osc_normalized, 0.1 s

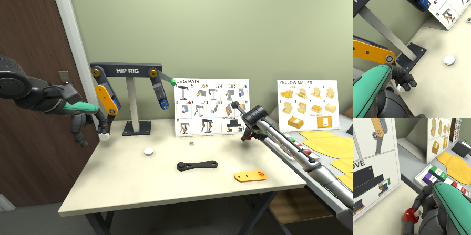R 649 -456 27, 24 -2 -97, 27 -96 9, 13, tips 17 27 107, 17 65 108, 6 45 63, -10 42 57, -22 42 51. L 562 176 156, -1 -1 -100, -93 37 0, 52, tips 15 -13 124, 24 -80 125, 6 -80 125, -10 -40 66, -21 -39 60. Base. Camera 212 -15 406, 86 -16 -48, -16 -99 4

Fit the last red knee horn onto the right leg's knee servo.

[-0.007, 0.129, 0.057, -0.091, -0.109, 0.207, 1.00, 0.000, 0.000, 0.000, 0.000, 0.000, 0.000, 0.000, 0.000, 0.000, 0.000, 0.000, 0.000, 0.000, 0.000, 0.000, 0.000, 0.000, 0.000, 0.000, 0.000, 0.000, -0.08, 0.000, 0.000, 0.000, 0.000, 0.000, 0.000, 0.000, 0.000, 0.000, 0.000, 0.000, 0.000, 0.000, 0.000, 0.000, 0.000, 0.000, 0.000]
